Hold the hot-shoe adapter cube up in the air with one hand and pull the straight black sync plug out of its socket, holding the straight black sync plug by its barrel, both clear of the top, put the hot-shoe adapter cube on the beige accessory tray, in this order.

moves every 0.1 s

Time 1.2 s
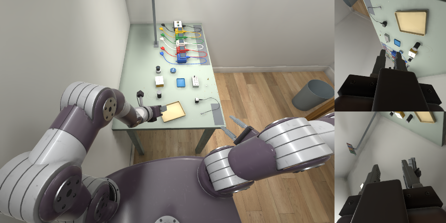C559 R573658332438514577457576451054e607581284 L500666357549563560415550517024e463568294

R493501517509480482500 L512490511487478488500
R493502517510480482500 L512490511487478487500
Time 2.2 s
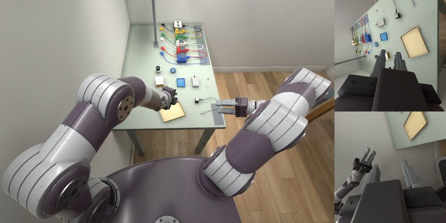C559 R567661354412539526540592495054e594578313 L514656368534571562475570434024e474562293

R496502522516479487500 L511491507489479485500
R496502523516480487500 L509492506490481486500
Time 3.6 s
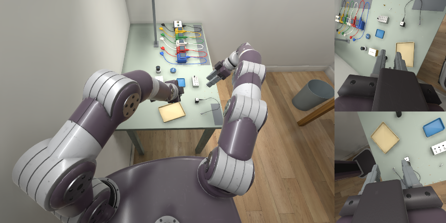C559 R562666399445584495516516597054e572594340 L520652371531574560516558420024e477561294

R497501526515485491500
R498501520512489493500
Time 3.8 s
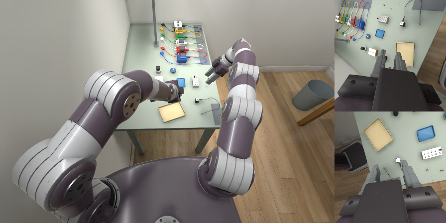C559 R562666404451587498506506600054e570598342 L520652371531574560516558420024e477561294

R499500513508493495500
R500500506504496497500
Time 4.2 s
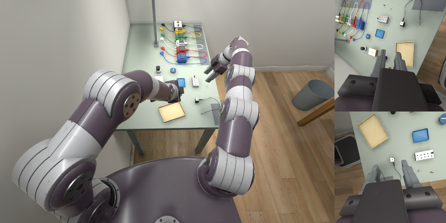C559 R562666408454589500501500600054e568601343 L520652371531574560516558420024e477561294

hold
hold
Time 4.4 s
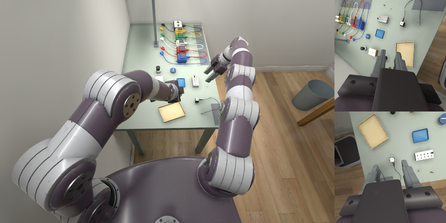C559 R562666408454589500501500600054e568600343 L520652371531574560516558420024e477561294

hold
hold
R499498497 L498498498
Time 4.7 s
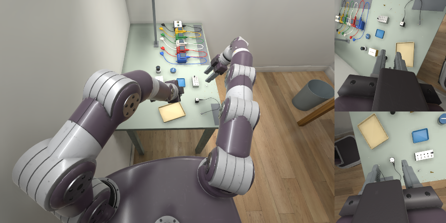C559 R562666407454589500501500600054e568600343 L520652371531574560516558420024e477561294

R499497496
hold
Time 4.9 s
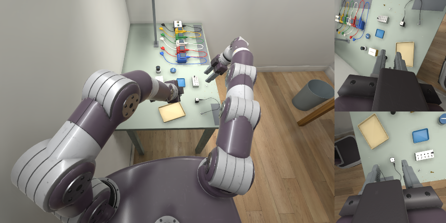C559 R562666407454589501501500600054e568599343 L519652371531574560516558420024e477560293

R499498498
hold
hold
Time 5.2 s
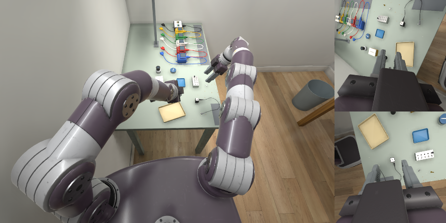C559 R562666407454589500501500600054e568599343 L519652371531574560516558420024e477560294

R499501499e500507501 L499502498
R499506498e500513500 L499507498e501508501
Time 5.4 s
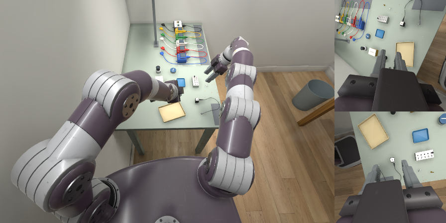C559 R562666407454589500501500600054e568599343 L519652371531574560516558420024e477560293

R499512498e500517500 L499512499e501513502
R499517498e500520500 L500517499e501518501
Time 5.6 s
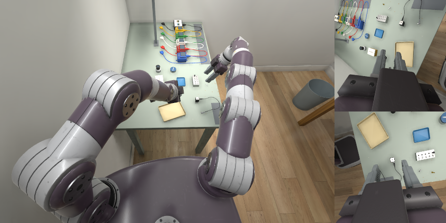C559 R562666407454589500501500600054e568600343 L519652371531574560516558420024e477560294

R499521499e500524500 L499522499e501523501
R499525499e500527501 L499526499e501526502
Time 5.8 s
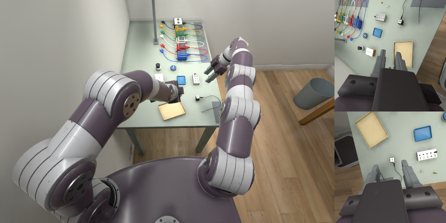C559 R562666407454589500501500600054e568600343 L519653371531574560516558420024e477561294

R499524498e500526501 L499524499e501526501
R499523498e500525500 L499522499e500524500
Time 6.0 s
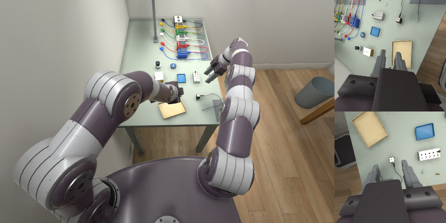C559 R562667407454589500501500600054e568601342 L519654371531574560516558420024e477561294

R499522498e500525500 L499521499e500524501
R499521498e500525500 L499521499e500523501
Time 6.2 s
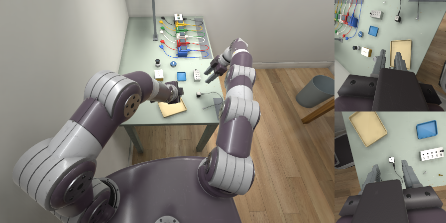C559 R562668407454589500501500600054e568601343 L519654371531574560516558420024e477561294

R499520499e500523500 L499520499e500522501
R499519499e500522501 L499520498e501521501
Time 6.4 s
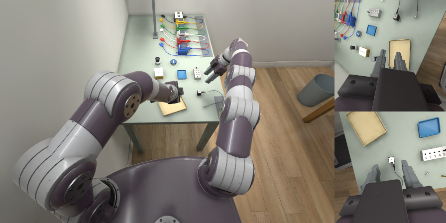C559 R562668407454589501501500600054e568601343 L519654371531574560516558420024e477562294

R499518498e500521500 L500518499e501520501
R499518498e500521500 L500518499e501520501
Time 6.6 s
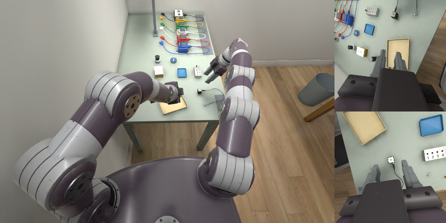C559 R562668407454589500501500600054e568601343 L519654371531574560516558420024e477562294

R499516498e500520500 L499517499e500519500
R499517498e500521500 L499518499e500520500
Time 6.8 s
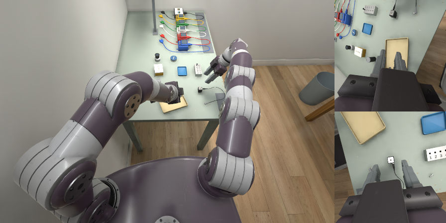C559 R562668407454589500501500600054e568601343 L519654371531574560516558420024e477562294

R500519499e500522501 L499519499e500521500
R500519499e500522501 L499519499e500520501
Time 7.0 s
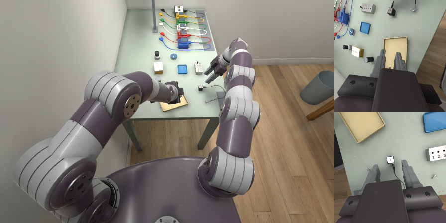C559 R562668407454589500501500600054e568601343 L520654371531574560516558420024e477562294

R499517498e500520500 L499518499e500519501
R499516498e500520500 L499517498e500519500
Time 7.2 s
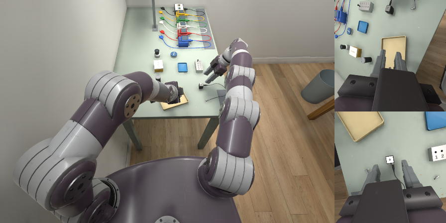C559 R562668407454589500501500600054e568601343 L519654371531574560516558420024e477562294

R499514499e500519500 L499515498e500517500
R499510499e500515500 L500510499e499514499
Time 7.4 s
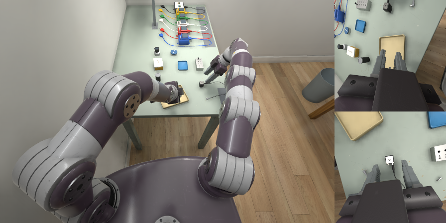C559 R562667407454589500501500600054e568601343 L519654371531574560516558420024e477561294

R499505498e500509500 L500504499e499508499
L499501499
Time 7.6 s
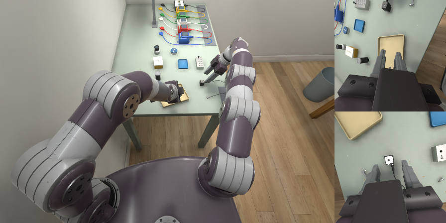C559 R562666407454589500501500600054e568600342 L519653371531574560516558420024e477561293

hold
hold
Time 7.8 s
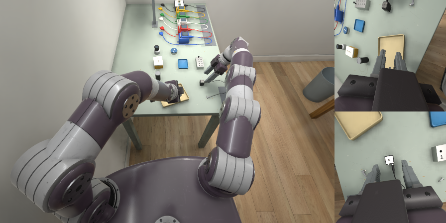C559 R562666407454589501501500600054e568600343 L519653371531574560516558420024e477561294

hold
R496505498
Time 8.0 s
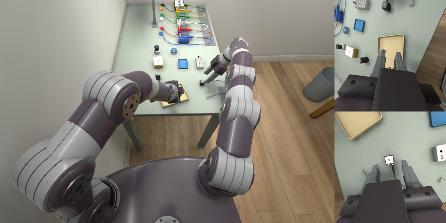C559 R562666407454589500501500600054e568600342 L519653371531574560516558420024e477561294

R492511498
R487518498
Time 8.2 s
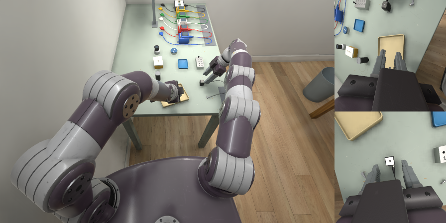C559 R560669407454589500501500600054e567601343 L519653371531574560516558420024e477561294

R485522497
R488517497
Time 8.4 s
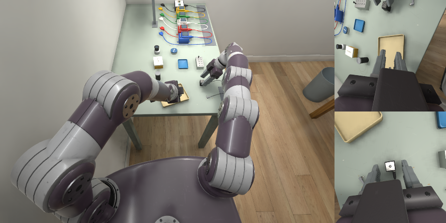C559 R557674406454589500501500600054e566603343 L519653371531574560516558420024e477561294

R493509499
R497504499
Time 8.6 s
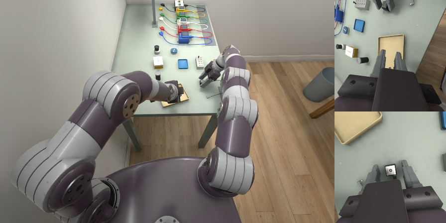C559 R556677406454589500501500600054e565604343 L519653371531574560516558420024e477561294

hold
R499499498
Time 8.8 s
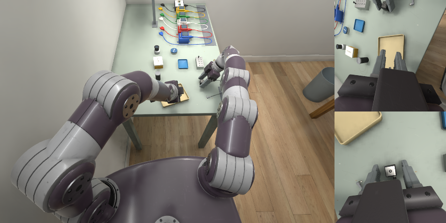C559 R556677407454589500501500600054e565604343 L519653371531574560516558420024e477561294

hold
hold
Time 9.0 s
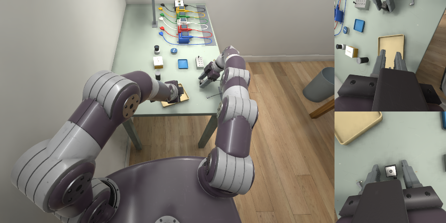C559 R555677406454589500501500600054e565604343 L519653371531574560516558420024e477561294

R499499499500500500460
R500499499500500500460
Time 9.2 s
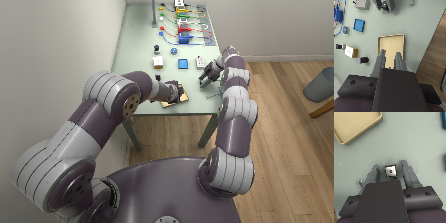C559 R555677406454589500501500600042e565604343 L519653371531574560516558420024e477561294

R500498499500500500460
R499499499500500500490
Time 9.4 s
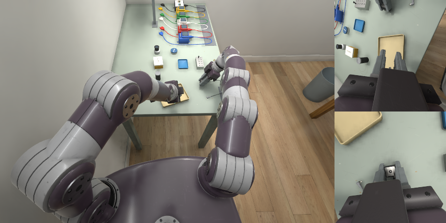C559 R556677406454589500501500600024e565604343 L519653371531574560516558420024e477561294

R499499499500500500490
R499499498501500500490
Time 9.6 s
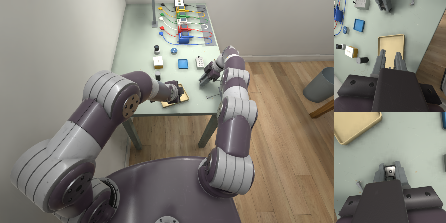C559 R555677407454589500501500600024e565605343 L519653371531574560516558420024e477561294

hold
hold
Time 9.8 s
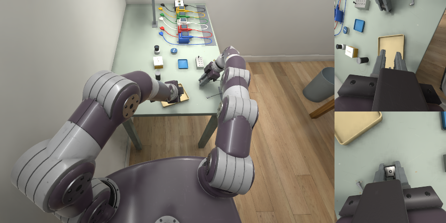C559 R555677406454589501501499600025e565604343 L519653371531574560516558420024e477561294

R500498499
hold
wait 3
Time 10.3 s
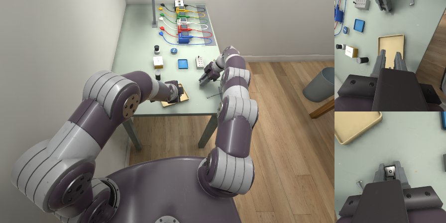C559 R556677406454589501501499600025e565604343 L519653371531574560516558420024e477561294

R499493499500501500500 L501498500498497498500
R499487499499502500500 L504498501495493495500
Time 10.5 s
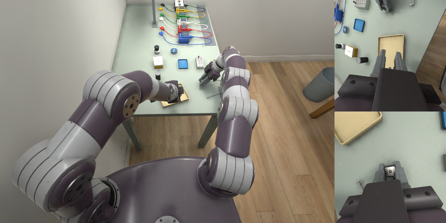C559 R555676407454589501502499600025e565603343 L520653371531574560518557420024e477561294

R499482498497504501500 L507497503492489491500
R499480497495508502500 L509495505489485488500
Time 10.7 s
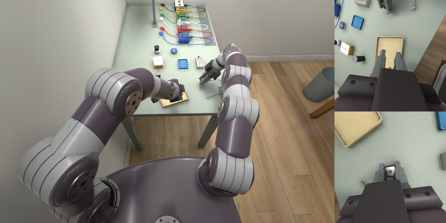C559 R555673406453588501505501600025e565600343 L521652372531576557528550418024e478560295

R499484496491513504500 L511494506487482486500
R499489497489518505500 L513495506486480484500
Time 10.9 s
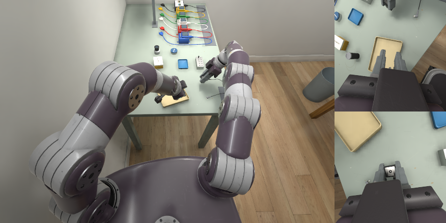C559 R555669406451587500514508599025e566598343 L524651373532578554544538419024e480558299

R499493497488520506500 L513495506486480484500
R499493496488520506500 L513494506486481484500
